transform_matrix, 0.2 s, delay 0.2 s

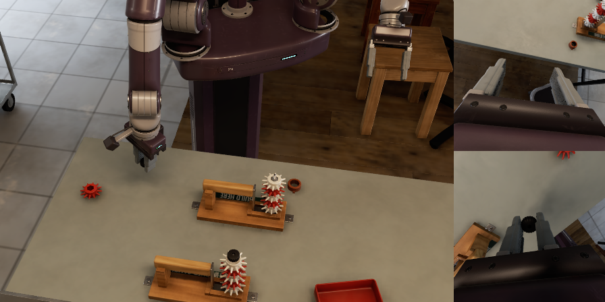R 293 -372 993, -16 -5 -99, -88 -45 16, 25. L 297 285 1099, 60 -32 -73, -47 -88 0, 76. Base. Camera 1273 -517 2001, -66 24 -71, 34 94 1
right matrix: 0.457 -0.876 -0.156 0.293 -0.889 -0.454 -0.053 -0.372 -0.024 0.163 -0.986 0.993; gripper: 0.025
left matrix: 0.643 -0.470 0.604 0.297 -0.340 -0.883 -0.325 0.285 0.686 0.003 -0.728 1.099; gripper: 0.076
base: 0.000 0.000 0.000

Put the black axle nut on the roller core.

right matrix: 0.683 -0.711 -0.169 0.361 -0.726 -0.687 -0.041 -0.308 -0.087 0.151 -0.985 1.025; gripper: 0.000
left matrix: 0.643 -0.472 0.603 0.297 -0.342 -0.882 -0.325 0.285 0.685 0.003 -0.728 1.099
